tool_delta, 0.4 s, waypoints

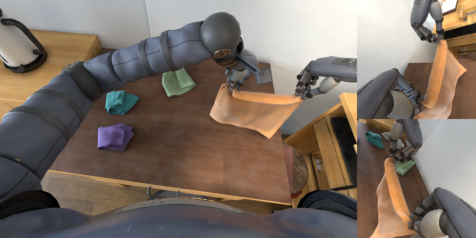R 347 397 294, 0 100 0, -59 0 81, 1, tips 16 37 126, 20 53 126, 2 52 126, -12 47 122, -27 49 109. L 166 399 323, 0 100 0, -81 0 -59, 0, tips 13 -36 125, 21 -50 126, 5 -51 125, -12 -47 122, -27 -49 109. Base. Head 0 62. Camera 1457, 0 88 47, 100 0 0

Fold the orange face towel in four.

R501501483500500498499t503539480i499478490m503489494r500500500l500501500 L503505482500500497501t506464482i498521491m500509495r500500500l499500500
